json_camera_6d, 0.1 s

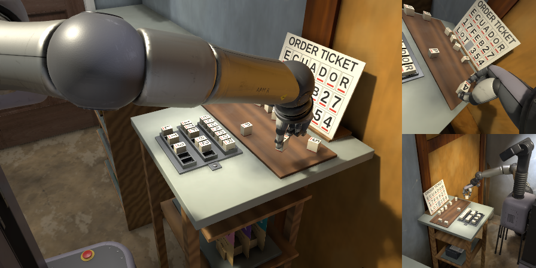R 169 12 669, -11 76 63, 66 -42 62, 10, tips 13 24 105, 13 57 105, 6 37 56, -8 34 50. Base. Camera 1261, -2 -83 -55
{"arm": {"position": [0.169, 0.012, 0.669], "rotation": [-0.743, -0.489, 0.457, 0.659, -0.421, 0.623], "gripper": 0.010, "thumb": [0.013, 0.024, 0.105], "index": [0.013, 0.057, 0.105], "middle": [0.006, 0.037, 0.056], "ring": [-0.008, 0.034, 0.050]}, "base": [0.000, 0.000, 0.000]}

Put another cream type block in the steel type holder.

{"arm": {"position": [0.129, 0.010, 0.671], "rotation": [-0.977, -0.209, 0.049, 0.158, -0.549, 0.820], "gripper": 0.000, "thumb": [0.013, 0.030, 0.103], "index": [0.014, 0.051, 0.104], "middle": [0.006, 0.037, 0.056], "ring": [-0.008, 0.035, 0.050]}, "base": [0.000, 0.000, 0.000]}
